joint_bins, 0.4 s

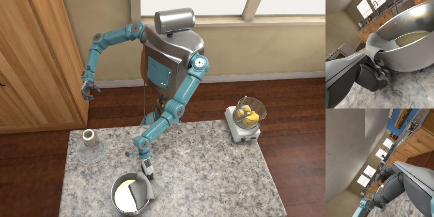R joints 51 55 -67 90 21 31 142, 529 -162 260, -3 98 21, 100 4 0, 44, tips 15 18 124, 21 76 125, 4 77 125. L joints 57 5 -17 35 -22 -74 86, 648 335 18, 14 1 -99, -31 -95 -5, 18, tips 15 -31 124, 21 -63 125, 4 -64 125. Torso joints 414. Camera 975 607 1289, -49 -31 -81, -61 79 7

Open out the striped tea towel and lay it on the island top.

128 128 128 128 128 128 128 116 128 128 128 128 128 128 128 128 128 128 128 128 129 128 127 127 14 128 122 128 128 134 129 128 133 128 128
